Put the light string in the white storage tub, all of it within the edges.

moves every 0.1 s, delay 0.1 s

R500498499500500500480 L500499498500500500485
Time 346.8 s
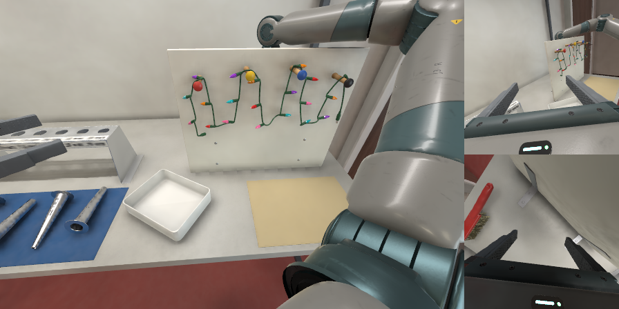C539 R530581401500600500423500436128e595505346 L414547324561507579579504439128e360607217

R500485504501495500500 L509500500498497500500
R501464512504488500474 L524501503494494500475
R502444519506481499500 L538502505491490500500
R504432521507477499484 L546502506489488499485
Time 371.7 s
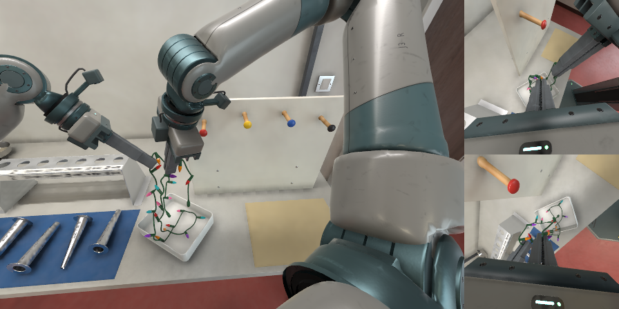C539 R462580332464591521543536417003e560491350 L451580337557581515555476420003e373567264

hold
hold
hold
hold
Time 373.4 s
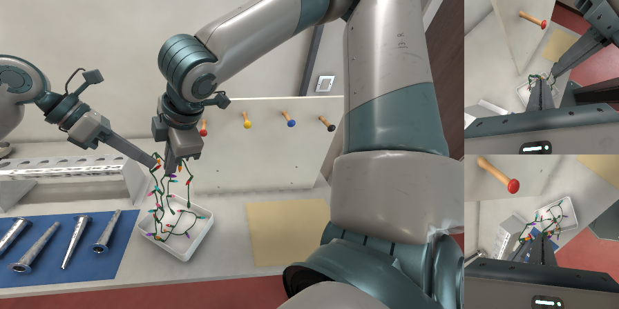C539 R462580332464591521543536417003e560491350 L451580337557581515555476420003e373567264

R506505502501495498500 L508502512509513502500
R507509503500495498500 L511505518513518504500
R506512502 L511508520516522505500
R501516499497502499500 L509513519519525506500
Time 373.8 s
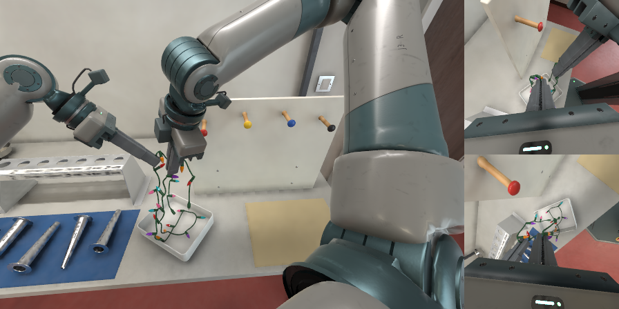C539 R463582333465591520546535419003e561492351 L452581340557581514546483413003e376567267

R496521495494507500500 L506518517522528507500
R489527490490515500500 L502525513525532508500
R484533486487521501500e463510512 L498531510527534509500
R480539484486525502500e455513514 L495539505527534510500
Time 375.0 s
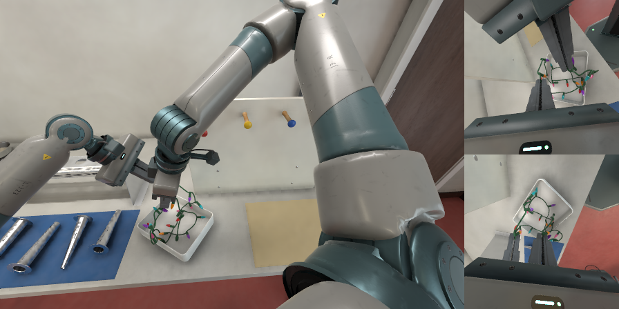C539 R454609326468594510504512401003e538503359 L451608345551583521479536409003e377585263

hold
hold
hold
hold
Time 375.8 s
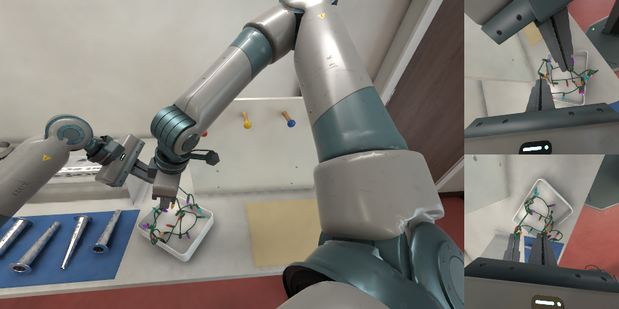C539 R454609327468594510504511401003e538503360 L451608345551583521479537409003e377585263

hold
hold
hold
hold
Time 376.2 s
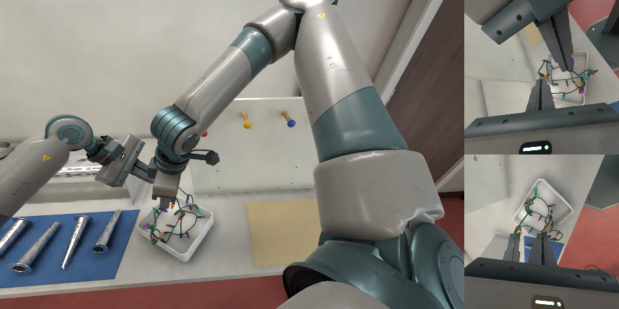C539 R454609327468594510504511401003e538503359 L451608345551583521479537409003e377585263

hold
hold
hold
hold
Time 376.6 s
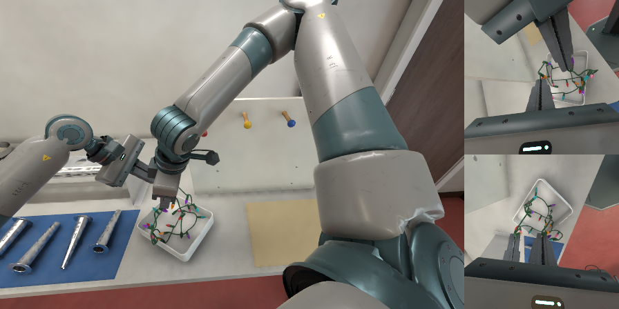C539 R454609327468594510504511401003e538503359 L451608345551583521479537409003e377585263

hold
hold
hold
hold
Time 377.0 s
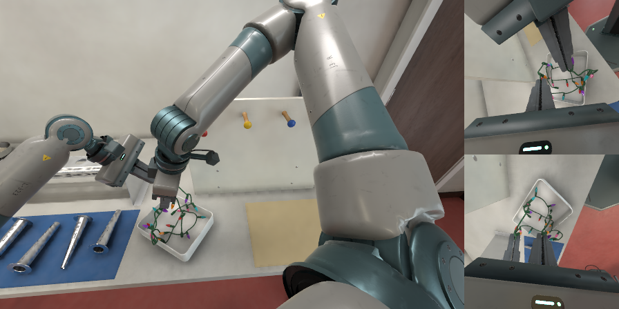C539 R454609327468594510504511401003e538503359 L451608345551583521479537409003e377585263

hold
R507498501502491499500 L502502498502503501500
R515496503504482498500 L503505498504505502500
R520496504506476497500 L504508498506507503500
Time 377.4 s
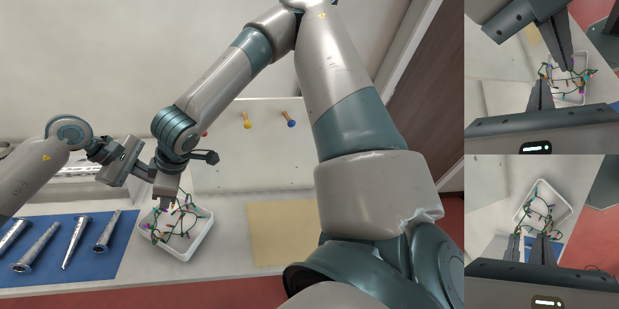C539 R454609327468594510504512401003e539503359 L451608345551583521479537409003e377585263

R521499503507473496500e524503503 L504510497507508504500
R518504502507473497500 L502514496507509505500
R514511500507474497500 L499519495507510505500
R508519499506475498500 L496526494508512504500
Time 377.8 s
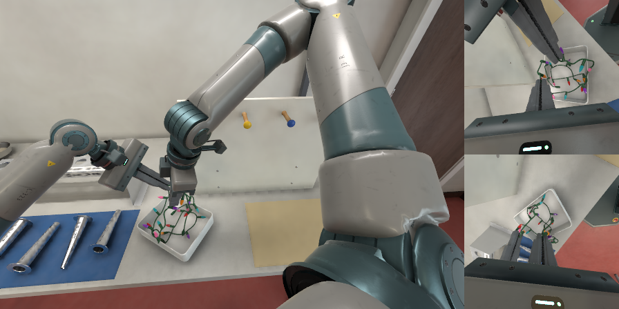C539 R460608328468595507529517406003e546503360 L452611345550583523471541414003e377587262

R503526497506476499500 L494532493509512504500
R498532496507476500500 L492536491509513504500
R494534495508475501500 L490540490509512505500
R491533495509472502500e478525512 L490542490508511505500
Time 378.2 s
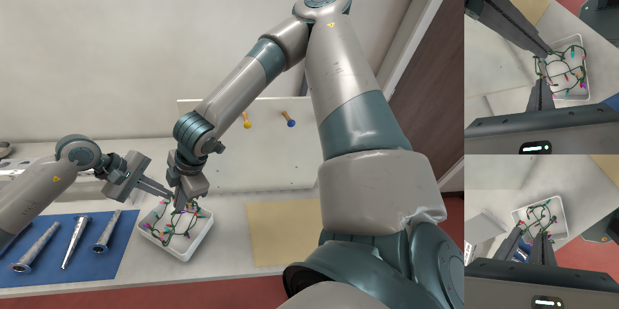C539 R462616328468595505557523421003e546508362 L451621343549584524457547423003e376593258

R489531495510470502500e477522510 L491543490507510505500
R489527495511467501500e477517507 L493543490506509505500
R489523495511466501500 L494541490505507505500
R491515497509474501500 L496529492504505503500
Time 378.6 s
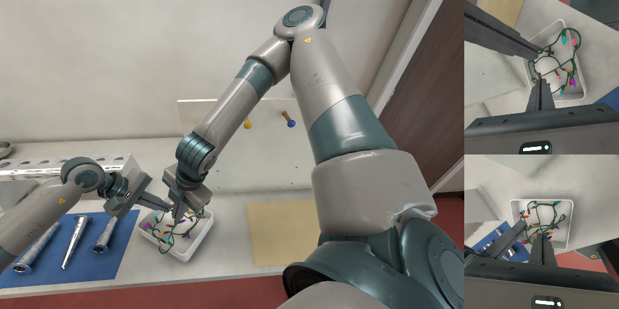C539 R459626327466594504578531446003e539514365 L448634340547584525446551433003e374600252

R495508498 L497516495
R498503499502494500500
hold
hold
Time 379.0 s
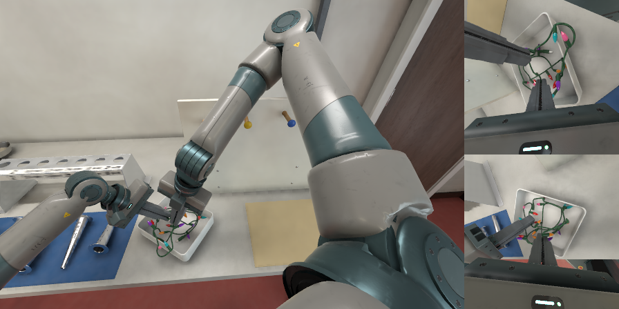C539 R457630327464593503588534467003e535516366 L447642338546585526442551437003e374604249

hold
R500499498
hold
hold
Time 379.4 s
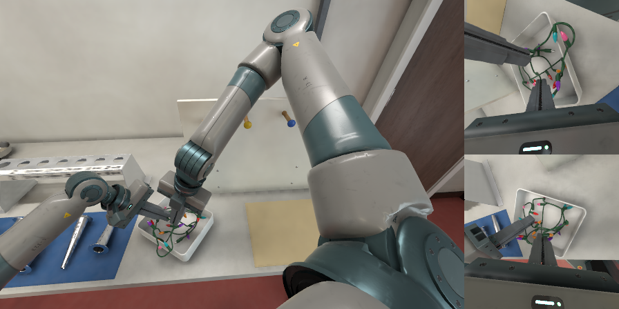C539 R457630327465594503588534467003e534516366 L447642339546585526442551437003e374604249

hold
hold
hold
hold
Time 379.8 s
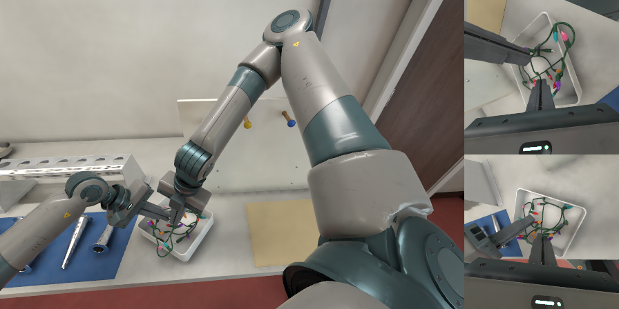C539 R457630326465594503588534467003e534515366 L447642339546585526442551437003e374604249

R500499499500500500527 L501499499500500500527
hold
hold
L500499499
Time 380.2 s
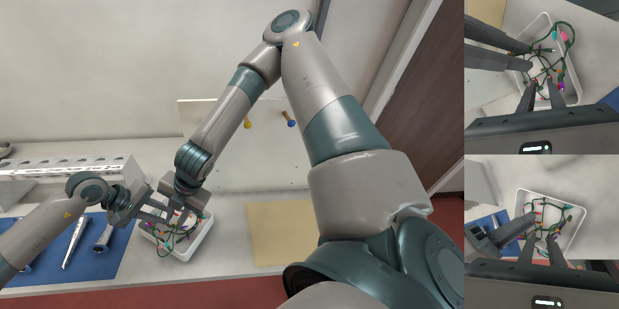C539 R457630326465594503588534467030e534515366 L447642339546585526442551437030e374604249

R500497497501499500500e498501500 L499497499
R494484491506496499500e493504501 L495486497
R489469485510493497500e490511504 L490474494
R488455484511494496500e490507502 L486464490
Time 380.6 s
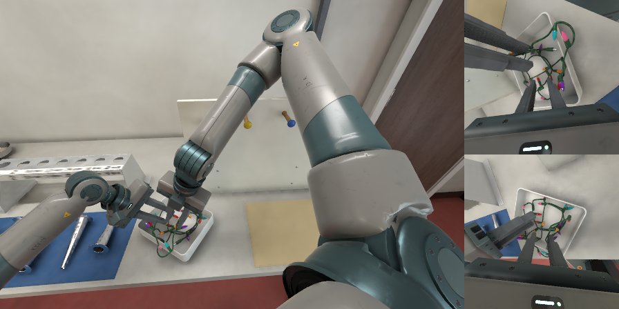C539 R457629326465594503588534468030e534516366 L447641338546585526442551437030e374603249

R490448487509498497500e496499500 L485461486500498501500
R497447495503505499500e511491497 L484461481499495502500
R503449502496512501500e527487497 L485463477498492503500
R509450507492516503500e540486496 L485466473497490504500
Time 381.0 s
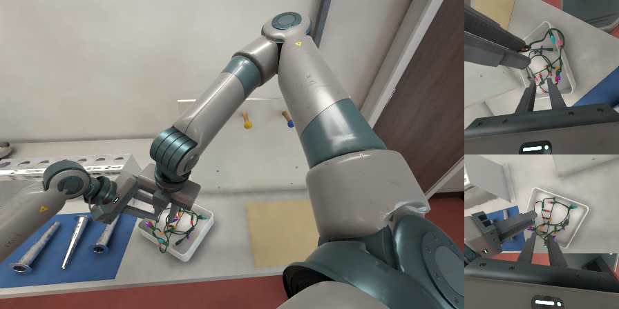C539 R454615322468594511590534475030e533516366 L442630335545585527443551436030e370597248

R511449509490517504500e546486495 L487469473497490505500
R512447506493514504500e543483492 L490478479497492504500
R511443502496509503500e537479488 L495487487498496502500
R510441496500504502500e529474485 L498495494
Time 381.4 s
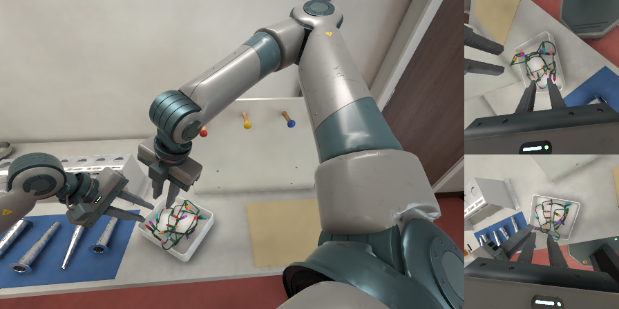C539 R456599325466594509583534457030e546511364 L438620328538588529447547429030e364590244

R509443493503500502500e522473483
R506458493e514480487
hold
hold
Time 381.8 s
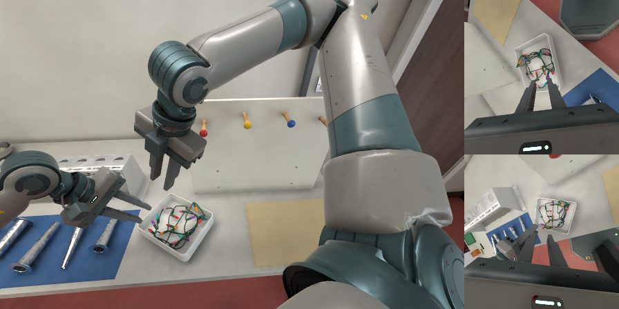C539 R459582324464593511581537455030e555503359 L437619326537588529448546428030e364589244

hold
hold
hold
hold
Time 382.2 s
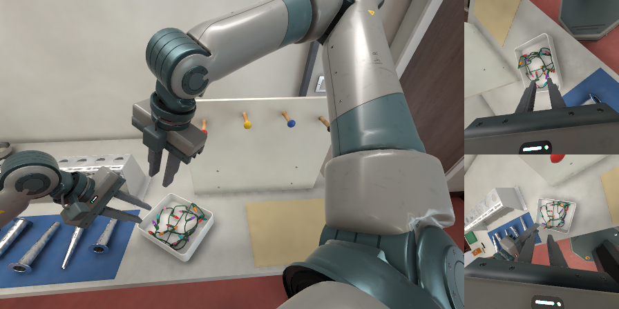C539 R459580324464593511581537455030e555501358 L437619326537588529448545428030e364589244

hold
hold
hold
L501499499
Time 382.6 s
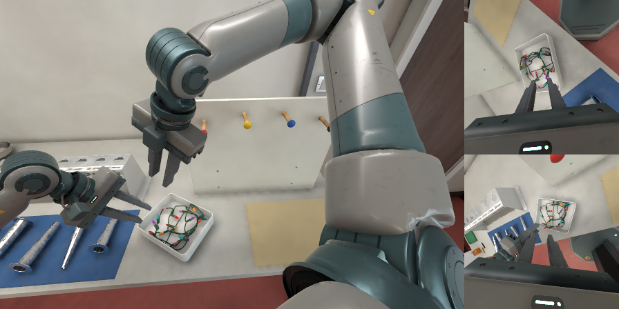C539 R459579323464593511581537455030e555501358 L437619326537588529448545428030e364589244

hold
hold
hold
hold
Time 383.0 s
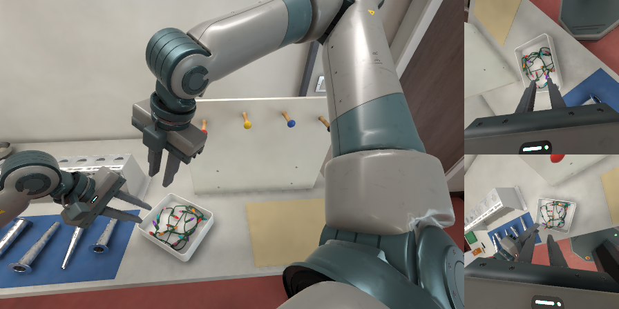C539 R459579323464593511581537455030e555501358 L437619326537588529448545428030e364589244

hold
hold
hold
hold
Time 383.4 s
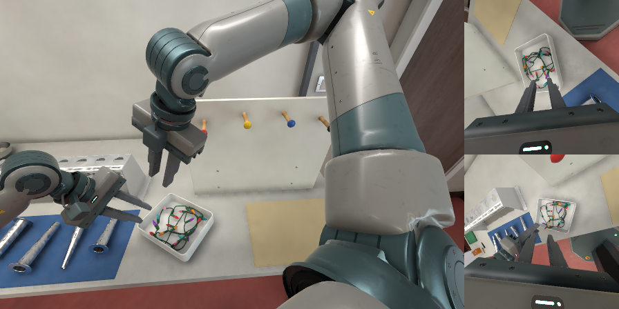C539 R459580323464593511581537455030e555501358 L437619326537588529448545428030e364589244

hold
hold
hold
hold
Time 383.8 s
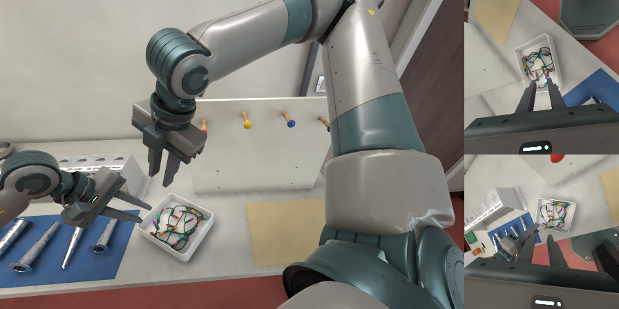C539 R459580324464593511581537455030e555501358 L437619326537588529448545428030e364589244

hold
hold
hold
L500501497500499500470
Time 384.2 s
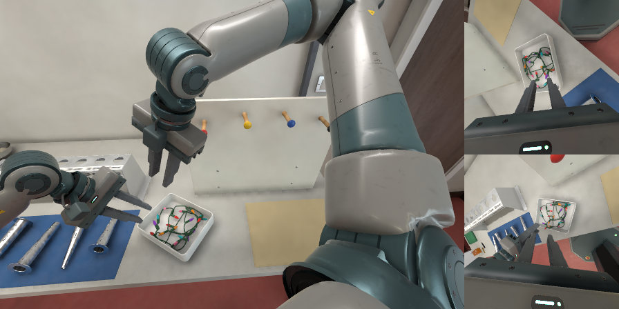C539 R459580324464593511581537455030e555501358 L437619326537588529448545428030e364589244

L500509487500498502500
L500519476499496504500
L499526468498493506500
L499529466497492506500e497518482
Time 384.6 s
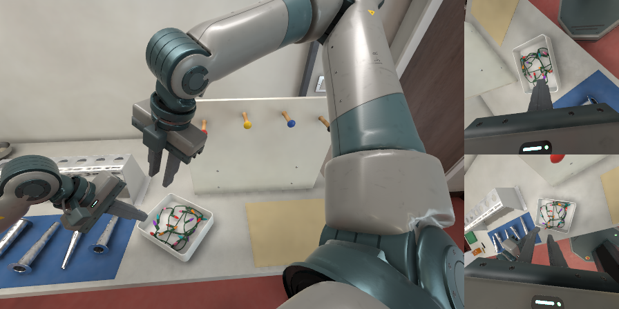C539 R459580323464593511581537455030e555501358 L437622324535589529449544427000e363590242

L499530472497493505500e499518485
L501528482498495504500
L504522497
L508516509499498501500
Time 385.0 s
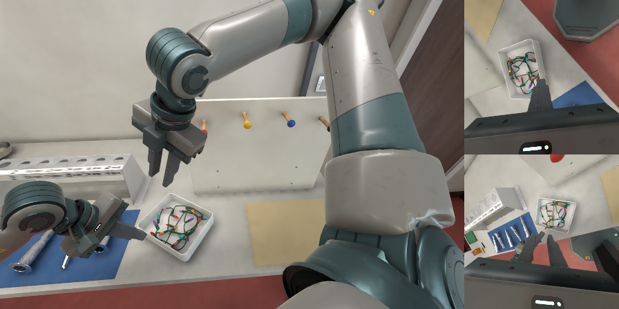C539 R459579324464593511581537455030e555501358 L437631315528591529452540422000e362596237

L511509518
L514505523
L514504524
L513506522
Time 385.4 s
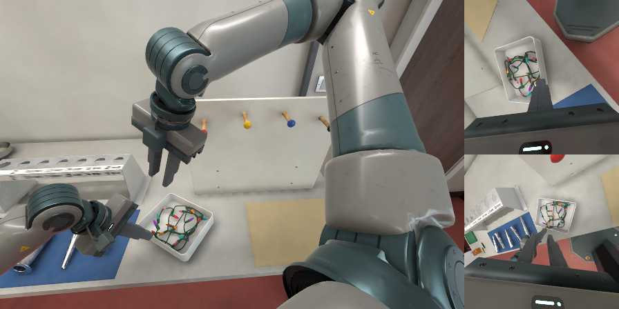C539 R459579324464593511581537455030e555501358 L439635318527592529453538420000e366598241

L510511517
L507513512
R500499498 L503500506
L498482501
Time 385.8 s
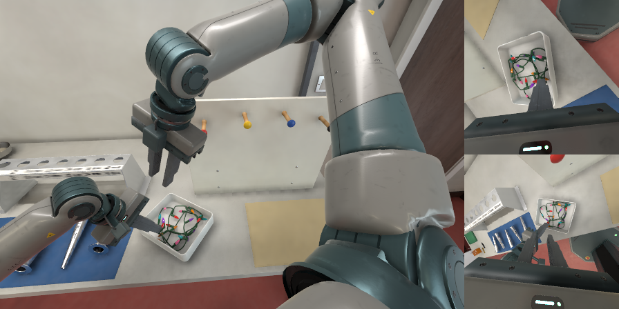C539 R459579324464593511581537455030e555501358 L443638325527592528453538420000e369599246

L492463496
L487451492501500500520
L477445488
L468444485500500500531
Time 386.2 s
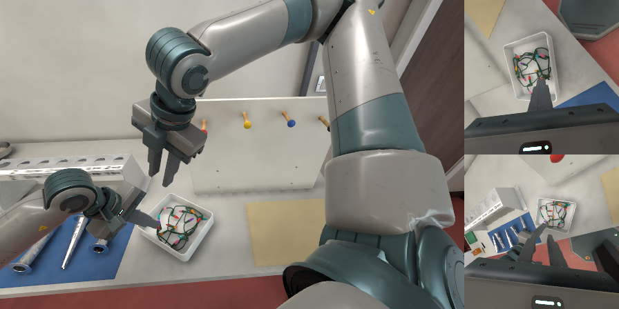C539 R459579323464593511581537455030e555501358 L441630325527592529453539420009e368594247

L458447481
L453452480
L463466484
L478481489
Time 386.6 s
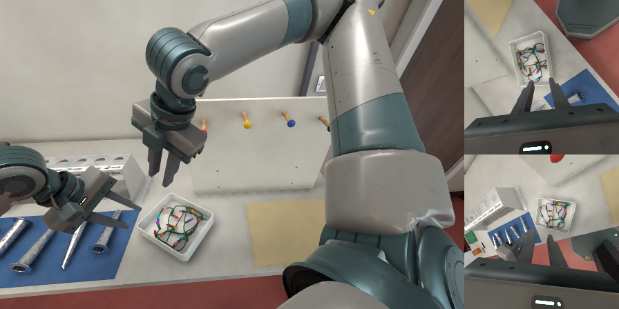C539 R459579323464593511581537455030e555501358 L430614321526592529453539420040e360583241

hold
hold
hold
hold
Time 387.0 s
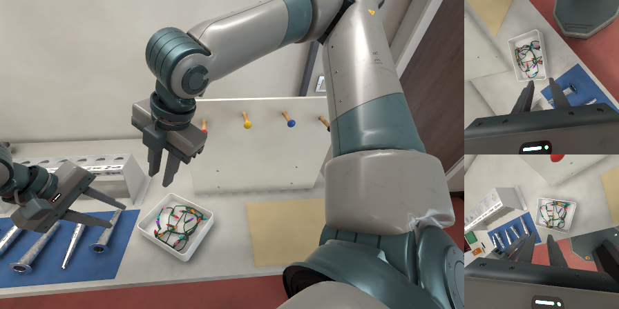C539 R459579323464593511581537455030e555501358 L424609318527592529453539420040e358581238

L500499499
hold
hold
hold
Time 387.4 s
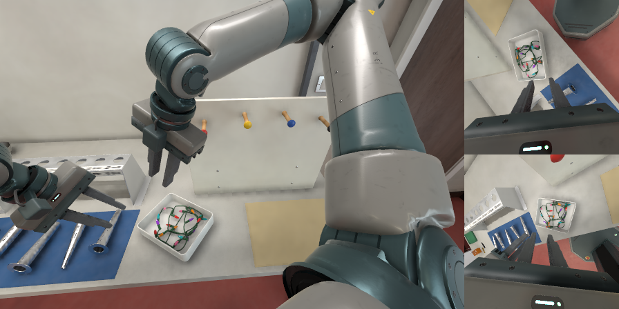C539 R459579323464593511581537455030e555501358 L424609318527592529453539420040e358580238

hold
hold
hold
hold
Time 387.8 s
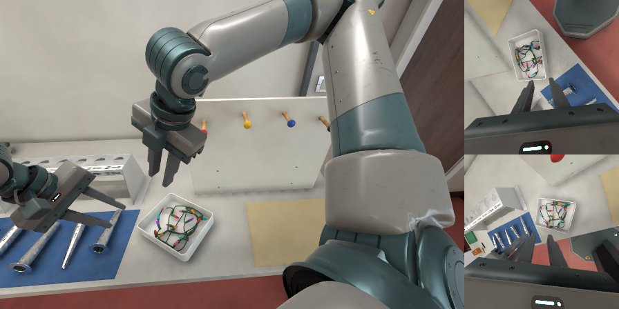C539 R459579323464593511581537455030e555501358 L424609318527592529453539420040e358580238

done
